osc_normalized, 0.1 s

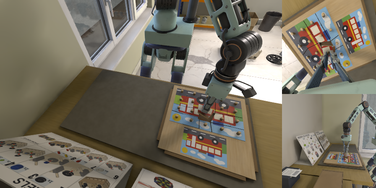R 467 282 88, 0 1 -100, 97 -23 0, 11. Base. Camera 825 151 576, -57 -25 -78, -32 94 -7

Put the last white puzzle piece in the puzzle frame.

[-0.006, 0.026, -0.032, -0.005, 0.000, 0.084, 1.00, 0.000, 0.000, 0.000]
